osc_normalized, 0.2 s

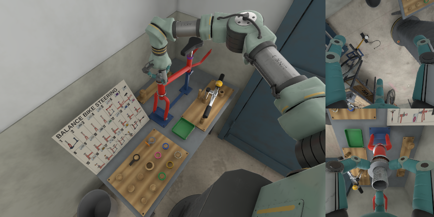R 588 -403 327, 0 1 -100, 83 -56 0, 39, tips 0 -28 132, 24 13 132, -24 13 132. L 408 349 594, 0 0 -100, 0 -100 0, 142, tips 0 82 147, 71 -41 147, -71 -41 147. Base. Camera 246 47 897, 34 -45 -82, -82 -57 -3

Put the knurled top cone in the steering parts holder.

[0.001, -0.001, 0.001, 0.001, -0.001, 0.083, 0.65, 0.000, 0.000, 0.000, 0.000, 0.000, 0.000, 0.000, 0.000, 0.000, 0.000, 0.000, 0.000, 0.000, 0.000, 0.000, -1.00, 0.000, 0.000, 0.000, 0.000, 0.000, 0.000, 0.000, 0.000, 0.000, 0.000, 0.000, 0.000]
